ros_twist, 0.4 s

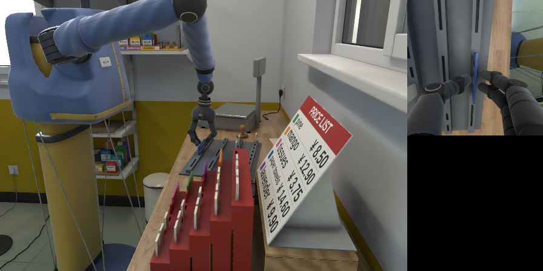R 566 57 73, -8 0 -100, -100 0 8, 15, tips 0 -20 176, 15 18 178, -15 17 178. Base. Camera 950 -1421 586, -23 92 -30, 97 24 -1

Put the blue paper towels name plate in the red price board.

twist: {linear: {x: 0.000, y: 0.000, z: -0.008}, angular: {x: 0.00, y: 0.01, z: 0.00}}
gripper: {position: 0.002}
thumb: {thumb_x: 0.000, thumb_y: 0.012, thumb_z: 0.000}
index: {index_x: 0.000, index_y: -0.011, index_z: 0.000}
middle: {middle_x: 0.000, middle_y: -0.014, middle_z: 0.000}
cmd_vel: {linear: {x: 0.000, y: 0.000}, angular: {z: 0.000}}
